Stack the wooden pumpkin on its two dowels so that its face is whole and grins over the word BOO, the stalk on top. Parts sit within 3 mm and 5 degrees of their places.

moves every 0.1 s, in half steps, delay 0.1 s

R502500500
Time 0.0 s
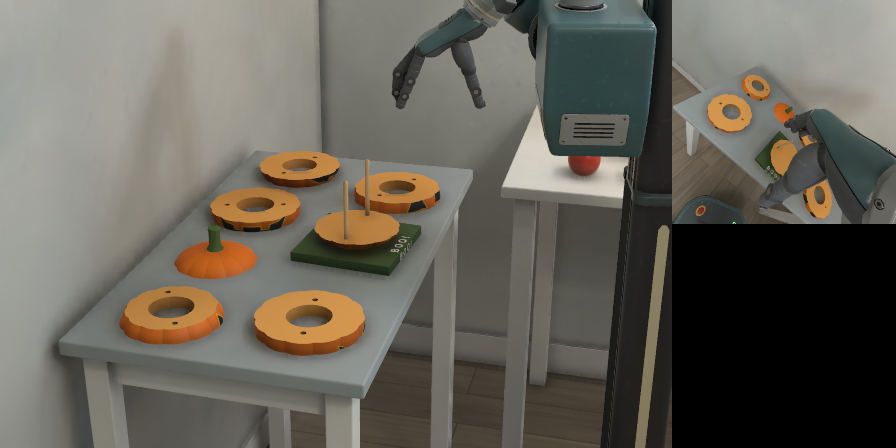C524 R531631652501600499401501510096t515488623i521606624m504606625r487607622l472604602e524570724

B499503498
B498509492
B496519484
B495529476
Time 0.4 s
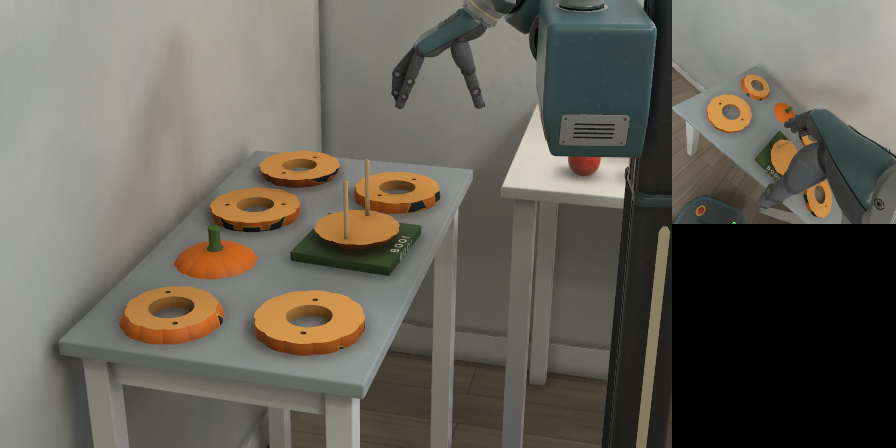C524 R531631651501600499401501511096t515488623i521606624m504606625r487607622l472604602e525570723

R503500492 B493538469
B492545462
B491552456
B491557452
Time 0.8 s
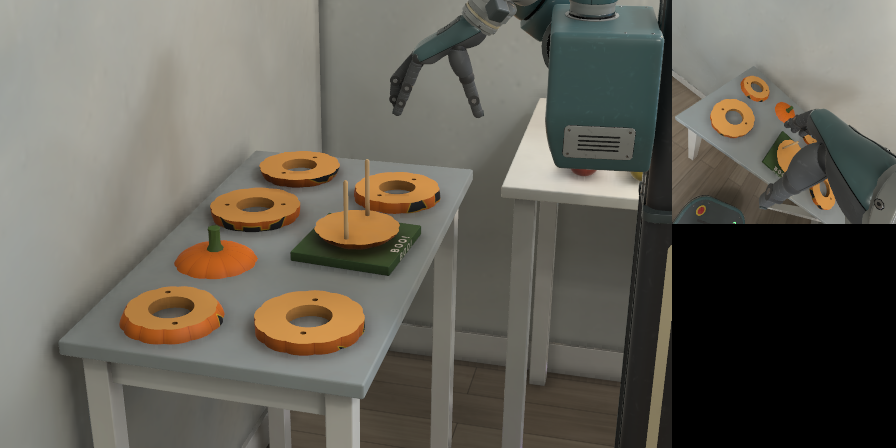C524 R529631641501600499402501521096t515488623i521606624m504606625r487607622l472604602e529570714

B490561449
B490563447
B490565445
B490565445
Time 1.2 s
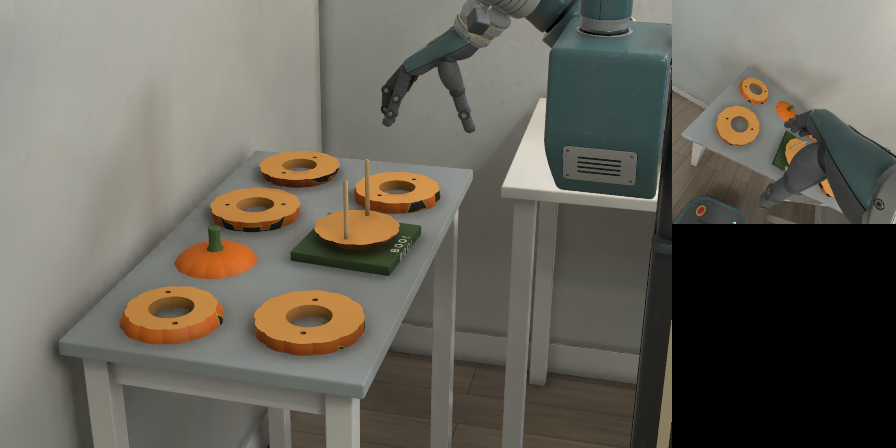C524 R525631626500600499406501535096t515488623i521606624m504606625r487607622l472604602e536570700

B490563447
B490559451
B491554455
B492548459
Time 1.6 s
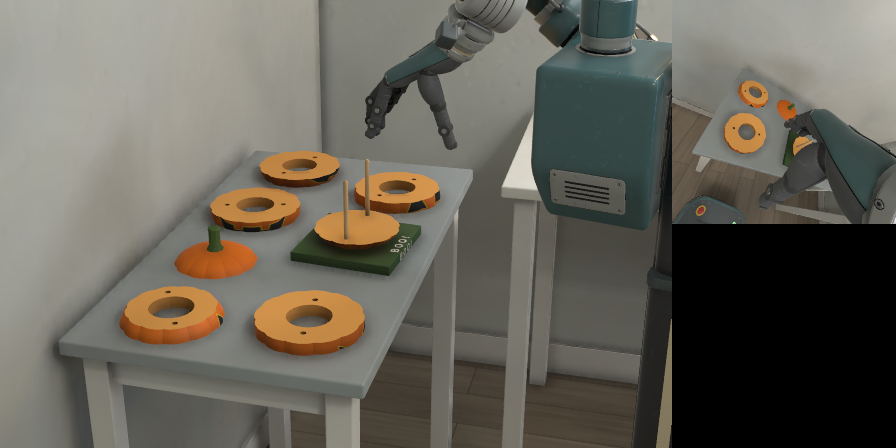C524 R517631612500600499413501549096t515488623i521606624m504606625r487607622l472604602e540570684

B493541465
B493533472
B495524479
B497514487
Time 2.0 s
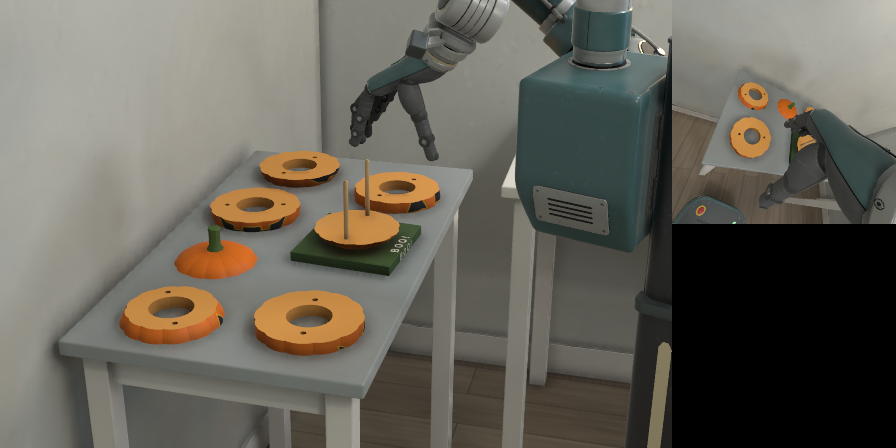C524 R511631604500600499418501557096t515488623i521606624m504606625r487607622l472604602e541570672

hold
hold
hold
hold
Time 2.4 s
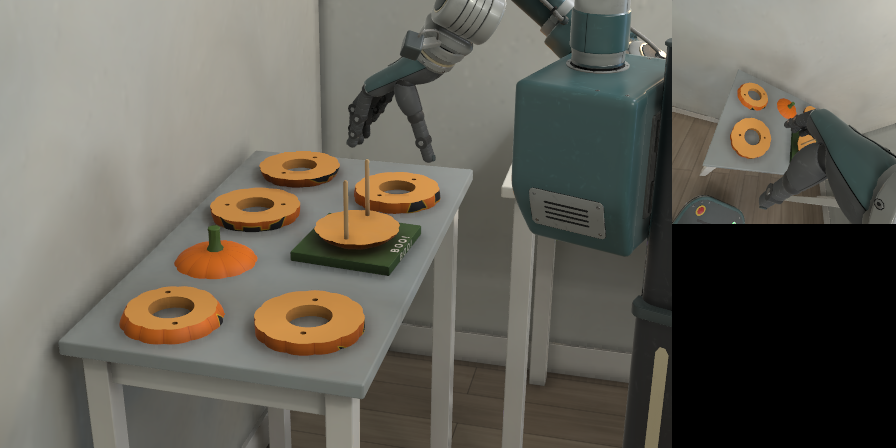C524 R511631604500600499419501559096t515488623i521606624m504606625r487607622l472604602e541570670

hold
hold
hold
hold
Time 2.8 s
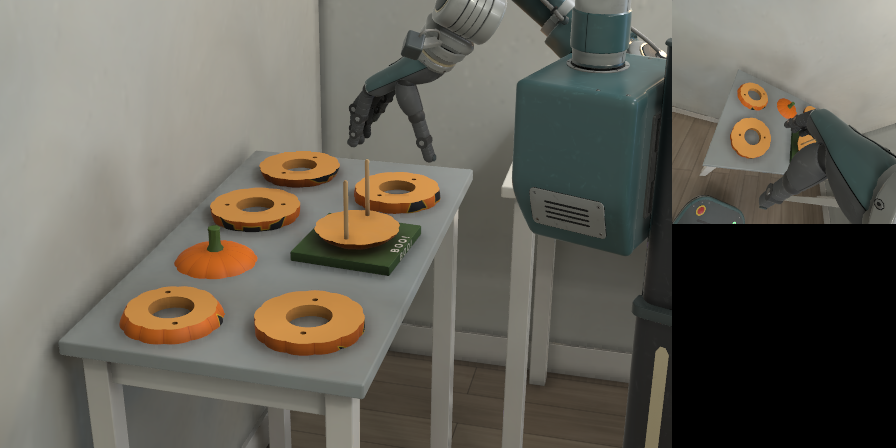C524 R511631603500600499419501559096t515488623i521606624m504606625r487607622l472604602e541570670

R499502510t500503501i500497501m500497500r500497500l500498501e510496511
R497504525t500508501i500492501m500491500r500491500l500494503e521490523
R493508551t500512501i500489501m500488500r500488500l500492504e535490546
R488510572t500512500i500488500m500488500r500488500e540506567
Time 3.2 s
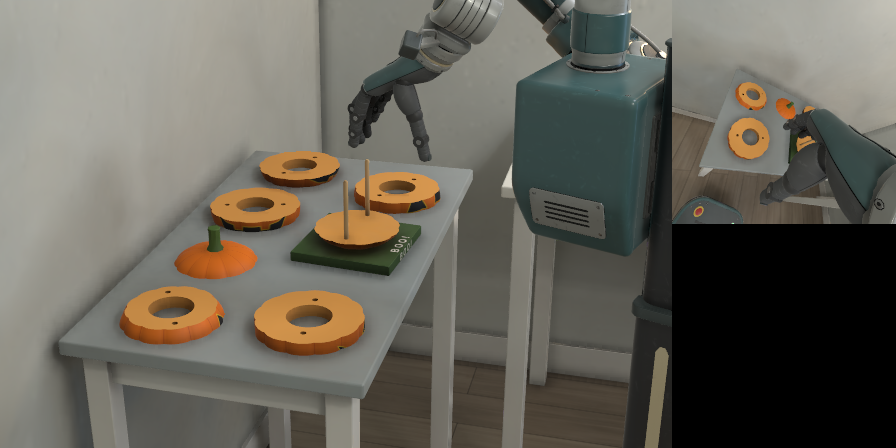C524 R510631607500600499419501558091t515494624i521599626m504600625r488600622l472600604e543569672

R483514593t500511500i500490500m500489500r500489500l501495502e542524585
R480516604t500509501i500495500m500497500r500494500l501493503
R481518608500500502500t500503500i500499500m500499500r500499500
R483518607t500505500i500499500m500499500r500499500
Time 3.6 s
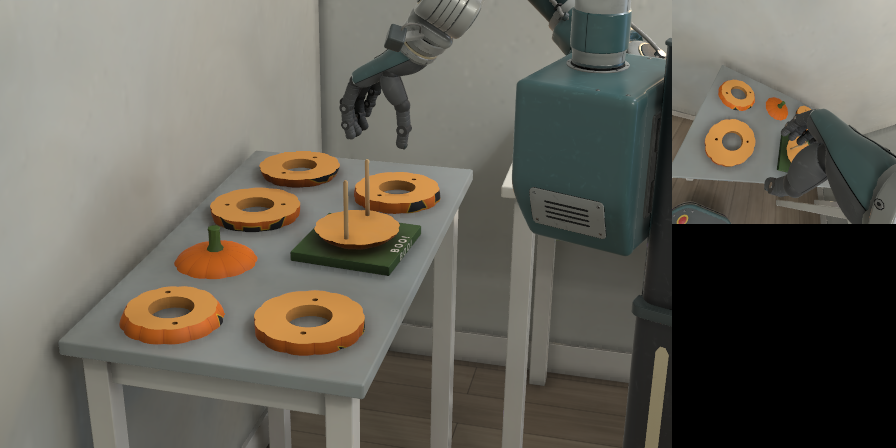C524 R507635627500600499419501558067t515507625i521588626m504589625r488588622l473592608e552573688

R482518605501500504500t501515499i500493500m500495500
R480518606503500504500t500500499i500499500m500499500l500499500
R478518606503500504500t500495500m500499500
R478518604501500504500i500502500
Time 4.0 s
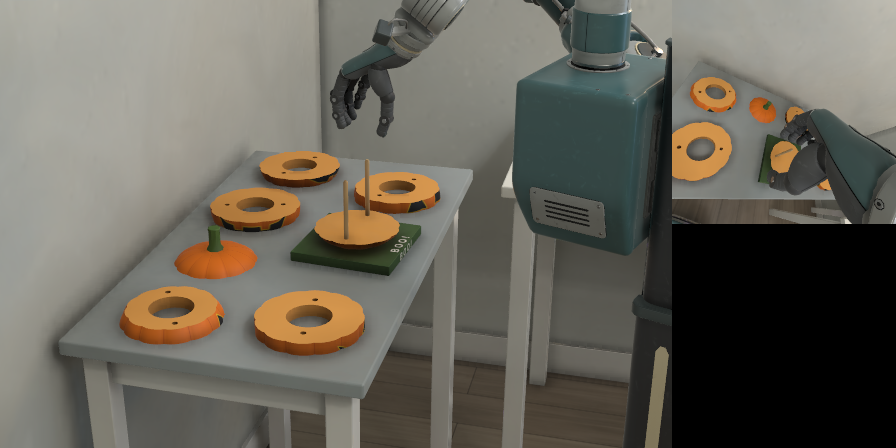C524 R503639651498600499419499558058t515513624i521585626m504587625r488587622l473589609e565583705

R480520604501500504500
R480520606503500506500
R480520606503500506500t500499500
R480520606501500506500
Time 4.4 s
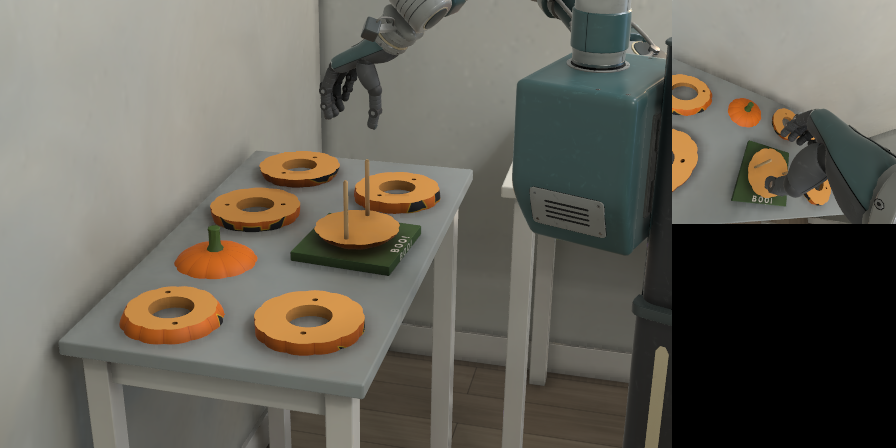C524 R499644674495600500419496558064t515508625i521586626m504587625r488587622l473589609e579593716

R480520606501500506500
R480520606503500506500
R480520604503500506500e542530512
R478520604e536524509
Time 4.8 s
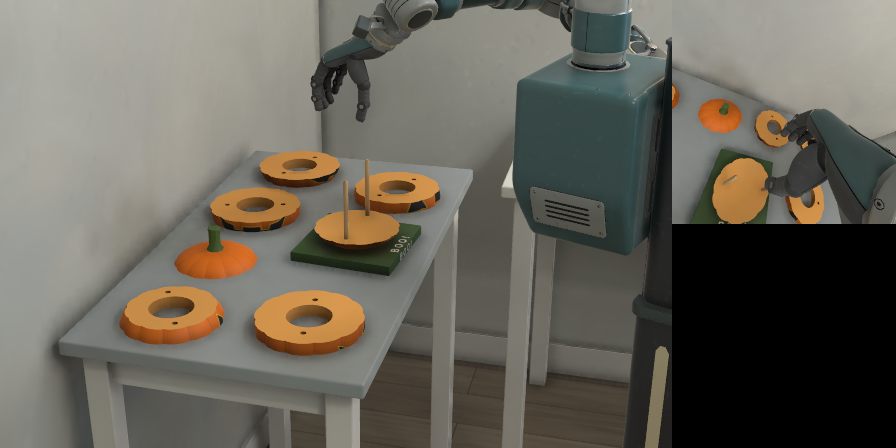C524 R495648697492600501419493558064t515507625i521586626m504587625r488587622l473589609e591602721

R478520604501500506500e531524508
R480522606501500506500e525526507
R480520606501500506500e513522504
R480520606
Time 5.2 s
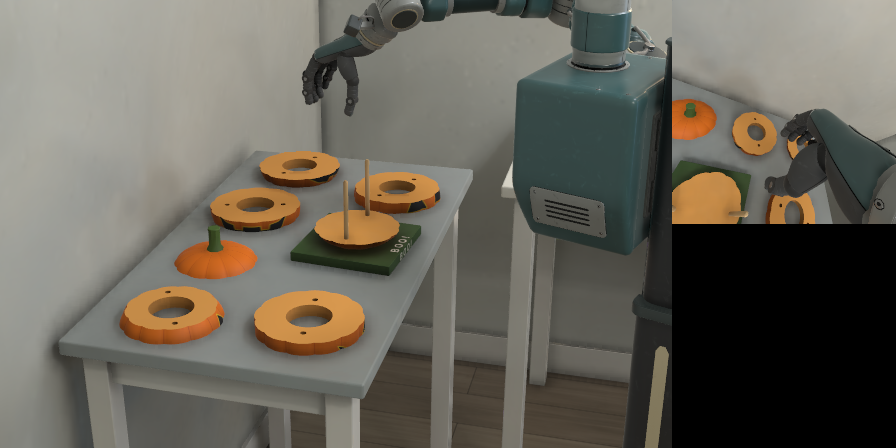C524 R491653720489599501419491557064t515507625i521586626m504587625r488587622l473589609e597607722

R480520604503500504500
R480522604503500506500
R478522604
R478522604
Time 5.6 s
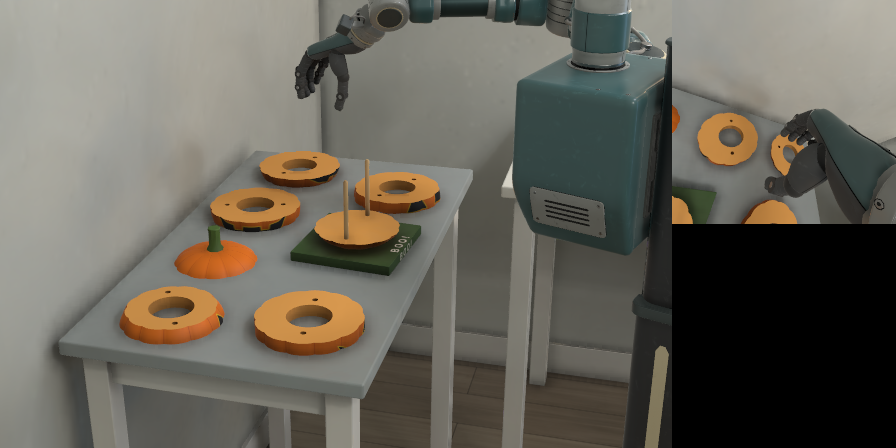C524 R487659743487599502419488557064t515507625i521586626m504587625r488587622l473589609e596612723

R478524604501500504500e459514498
R480524602
R483520593
R483518581
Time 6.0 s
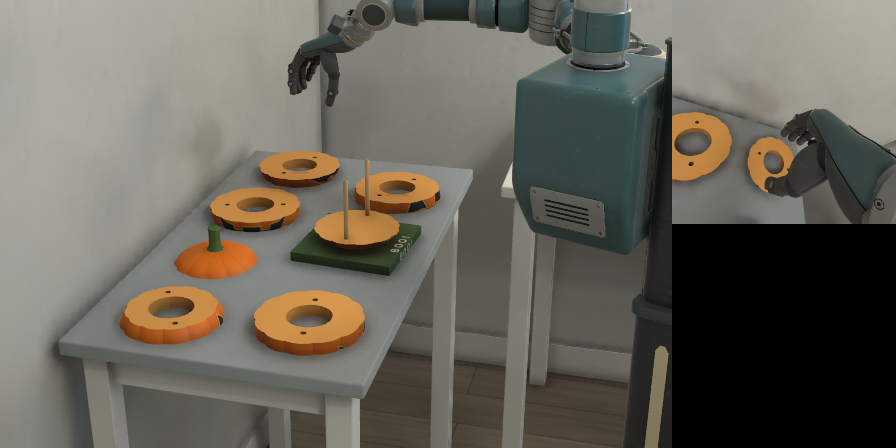C524 R483664765486599502419487557064t515507625i521586626m504587625r488587622l473589609e589615723

R486512557
R492508531
R497502510
hold
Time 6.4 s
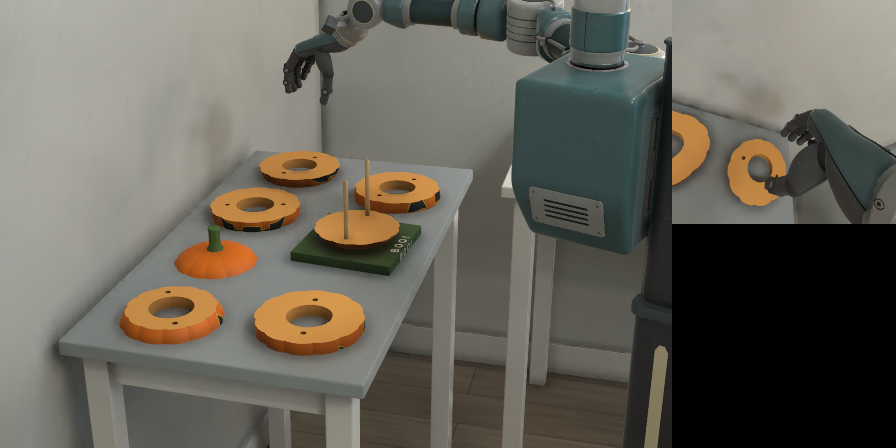C524 R480667777486599502419487557064t515507625i521586626m504587625r488587622l473589609e579619721

hold
R501498496
hold
R501506496e494508499
R501520496e494522499
R499534496e494538497
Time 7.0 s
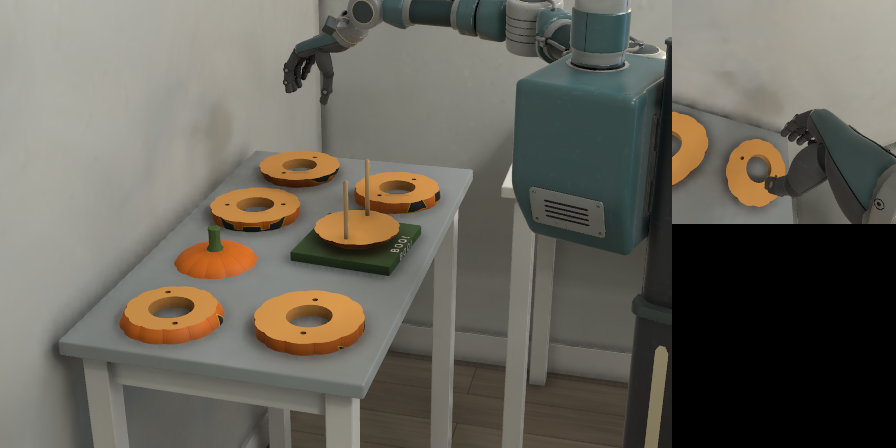C524 R480667777486599502419487557064t515507625i521586626m504587625r488587622l473589609e579619721

R500544498e494550497
R501554496e496558499
R501558496e496560499
R501552496e496556499
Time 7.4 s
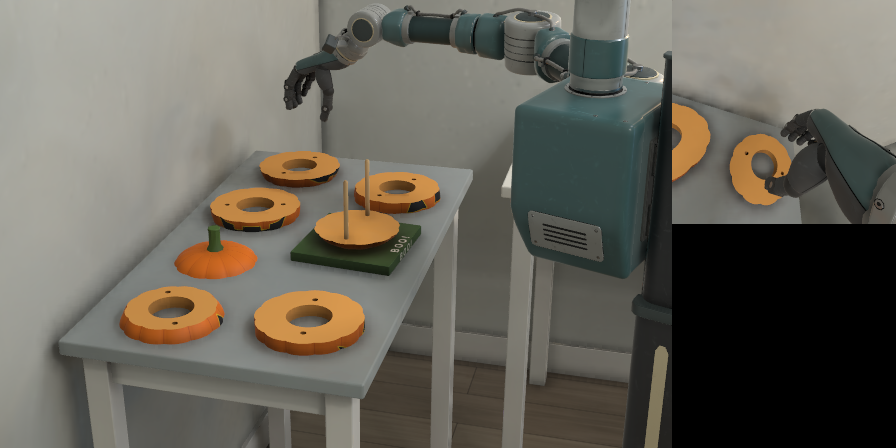C524 R480677777486599502419487557064t515507625i521586626m504587625r488587622l473589609e578629721

R501546496e496552499
R501546496e496550499
R501546496e496550499
R501544496e494550499
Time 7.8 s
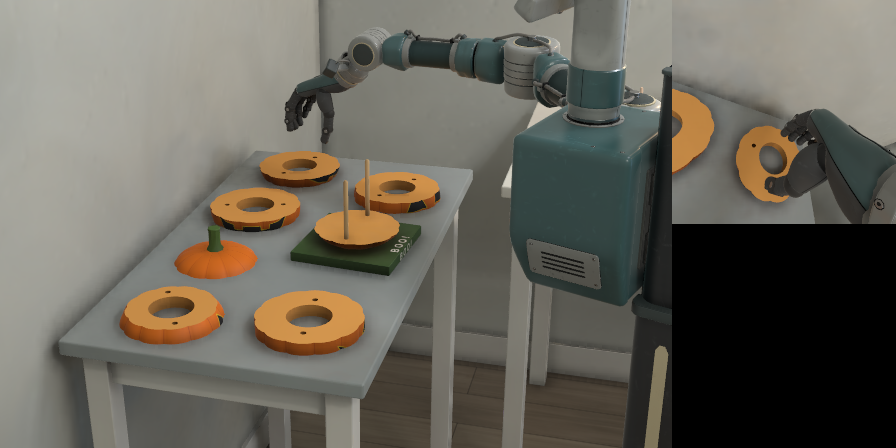C524 R480688777486599502419487557064t515507625i521586626m504587625r488587622l473589609e579639721

R501538496e496548499
R502526498e496540499
hold
hold
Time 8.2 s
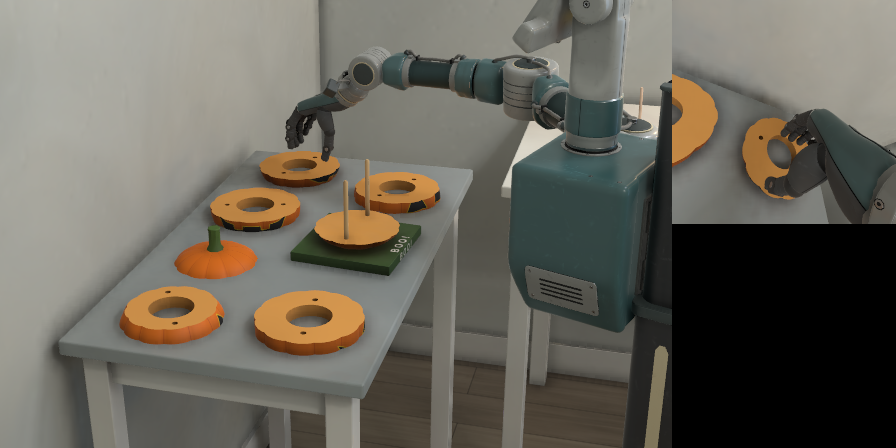C524 R480697777486599502419487557064t515507625i521586626m504587625r488587622l473589609e579648721

hold
hold
hold
R505506495
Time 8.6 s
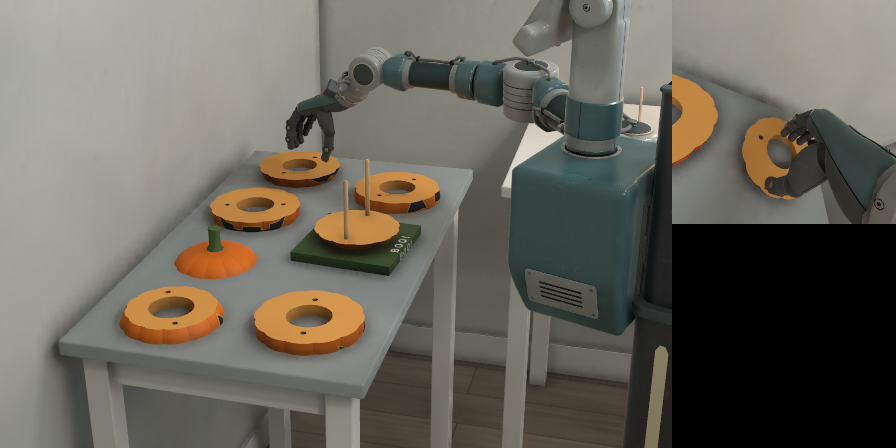C524 R480697777486599502419487557064t515507625i521586626m504587625r488587622l473589609e579649721

R511514494
R520526495502502500500
R522534497502502498500
R518540498
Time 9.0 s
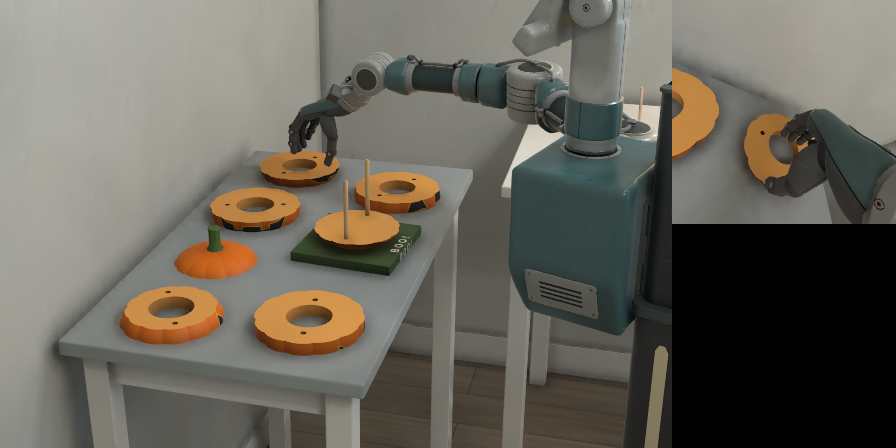C524 R482700777486599503419487557064t515507625i521586626m504587625r488587622l473589609e581650721

R510542497t500502500i500498500m500497500r500497500l500496500
R503536495t500504500i500496500m500495500r500495500l500494500
R501522496i500496500m500495500r500495500l500495500
R499510496t500504500i500496500m500495500r500495500l500497500
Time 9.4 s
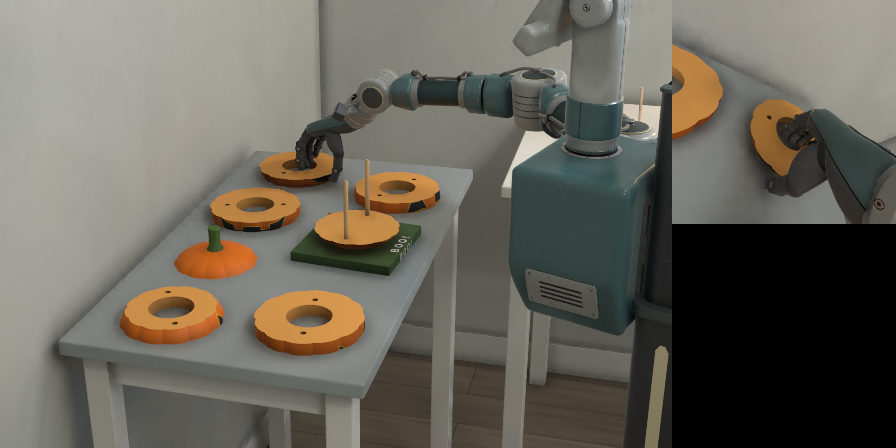C524 R485708776487599503419488557060t515509625i521584626m504584625r488585622l473585609e583653722

Rt500504500i500496500
hold
Rt500504500i500495500m500496500r500496500l500496500
Rt500505500i500495500m500495500r500495500l500495500
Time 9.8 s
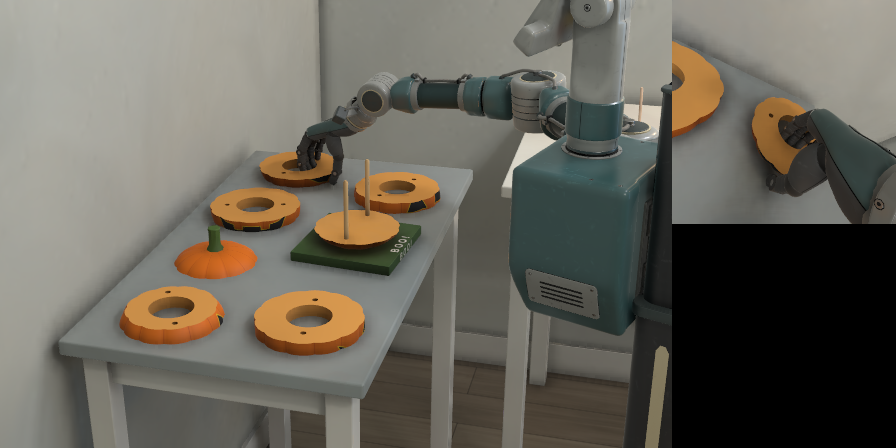C524 R485709776487599503419488558053t515511625i521579626m504579625r488580622l473582609e583654722

Ri500500499m500495500r500495500l500495500
Rt500505500i500502500m500495500r500495500l500495500
R502502498t500505500i500502500m500495500r500495500l500495500
Rt500505500m500495500r500501500l500495500
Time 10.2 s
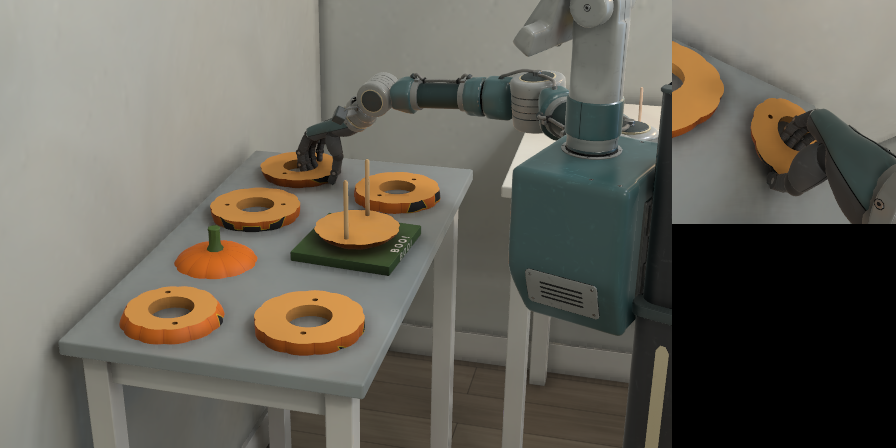C524 R485709776487599503419488557047t515514625i521579625m504573625r488574622l473575609e583654722

Rt500506500m500495500r500502500l500495500
Rt500501500m500495500l500495500
Rt500503500i500499500m500499500r500499500l500499500
Rt501514497i500493499m500497498r500498499l500501500
Rt502527494i500487498m500494497r500496499
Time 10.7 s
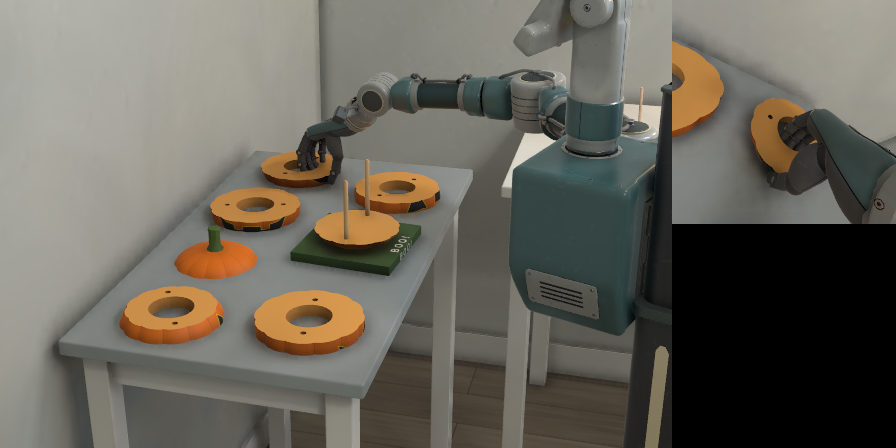C524 R485709776487599503419488557044t515515625i521579625m504568626r488575622l473568609e583654722

Rt502533491i500485497m500491497r500496499
Rt502530492m500490497
Rt501531491i500485497m500487496l500498500
Rr500495499
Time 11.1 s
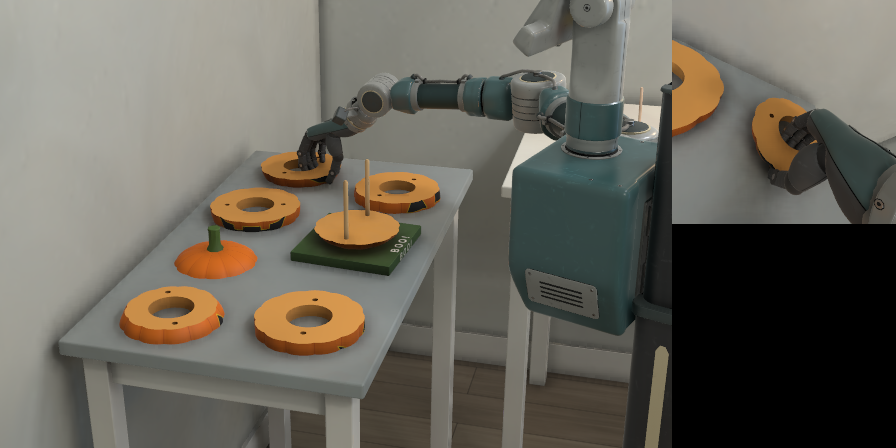C524 R485710776487599503419488557038t516519624i521575625m504569625r488574621l472569609e583654722

hold
Rm501488496
R499498496
R501488494
R502474486
R508450469
R516432451e539462507
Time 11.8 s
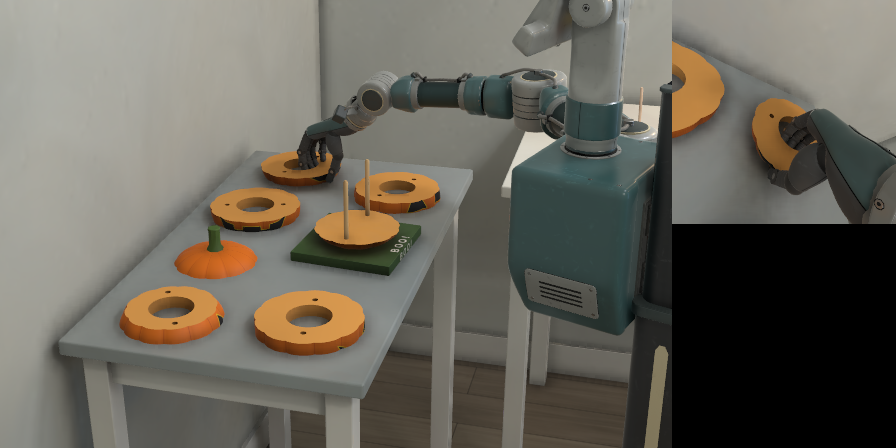C524 R485708776487599503419488557037t516519624i521575625m504569625r488573621l472568609e584653722

R523420434502498500500e549458507
R527420420502494500500e553460505
R528424413500492500500
R530428411498490500500
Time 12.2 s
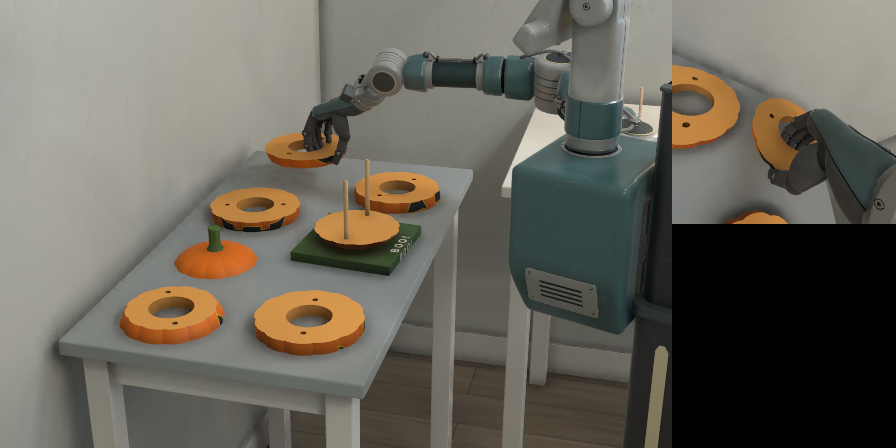C524 R489693763487599504418487556037t516519624i521575625m504569625r488573621l472568609e594645723

R532430407500488500500
R533436405500486500500
R533440403500484500500t499531491i500485497
R533442403498484500500
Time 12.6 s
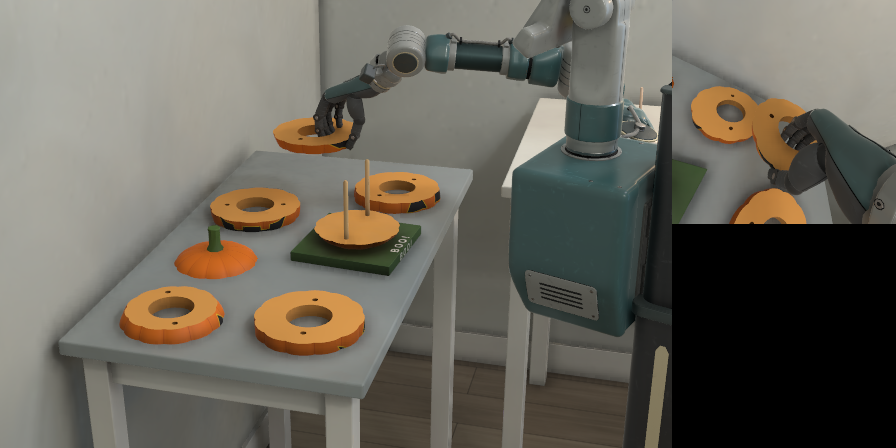C524 R495679745486599502414487550037t516519624i521575625m504569625r488573621l472568609e605640723

R532446399498484500500e534484495
R534450396500486500500e527482494
R534458394500486498500e524484495
R534466392500488498500e518488496
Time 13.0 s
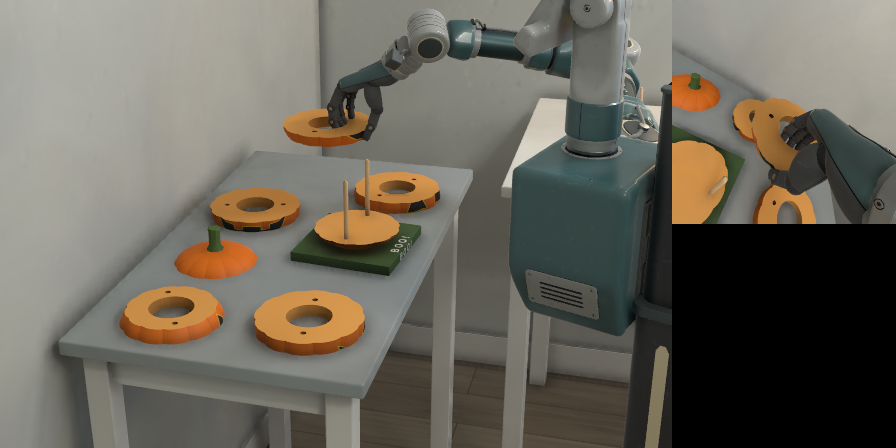C524 R501668724485599501410486540037t515519624i521575625m504569625r488574621l472568609e612637722

R534476392498490500500e514492496
R533488390498492500500e510492497
R529508401e504492497
R521526416
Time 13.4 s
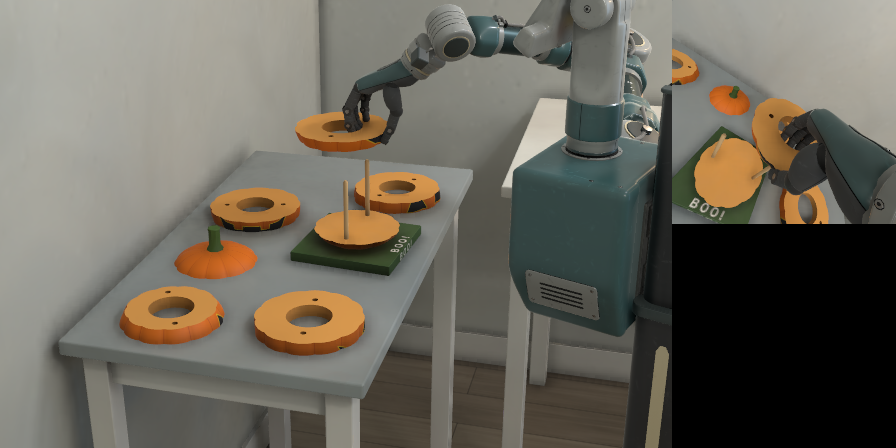C524 R508663702485599499407487534037t515519624i521575625m504569625r488574621l472568609e615635721

R513532446
R506528473
R503514490
hold
